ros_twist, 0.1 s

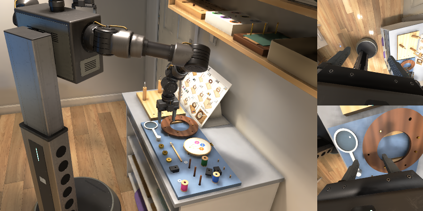R 336 -419 86, 0 0 -100, 79 -62 0, 69. L 420 221 499, 0 0 -100, 42 -91 0, 110. Base. Camera -809 -1058 930, 74 45 -50, 54 -84 5

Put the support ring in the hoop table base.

right_twist: {linear: {x: 0.008, y: 0.002, z: -0.102}, angular: {x: 0.00, y: 0.00, z: 0.00}}
right_gripper: {position: 0.069}
left_twist: {linear: {x: 0.000, y: 0.000, z: 0.000}, angular: {x: 0.00, y: 0.00, z: 0.00}}
left_gripper: {position: 0.110}
cmd_vel: {linear: {x: 0.000, y: 0.000}, angular: {z: 0.00}}
